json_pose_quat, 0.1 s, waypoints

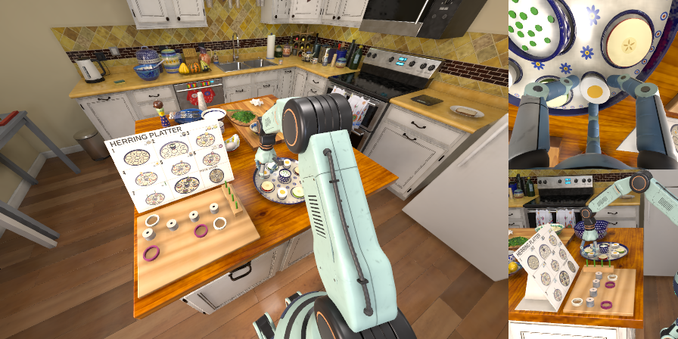R 541 -147 31, -1 0 -100, 28 96 0, 49, tips 0 -32 147, 28 16 147, -28 17 147. Base. Camera 45 172 616, 64 -33 -70, -47 -89 0
{"arm": {"position": [0.541, -0.147, 0.031], "rotation": [0.005, -0.141, -0.990, 0.000], "gripper": 0.049, "thumb": [0.000, -0.032, 0.147], "index": [0.028, 0.016, 0.147], "middle": [-0.028, 0.017, 0.147]}, "base": [0.000, 0.000, 0.000]}

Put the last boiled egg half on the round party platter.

{"arm": {"rotation": [0.001, -0.134, -0.991, 0.002], "gripper": 0.054, "thumb": [0.000, -0.035, 0.147], "index": [0.030, 0.018, 0.147], "middle": [-0.030, 0.018, 0.147]}}
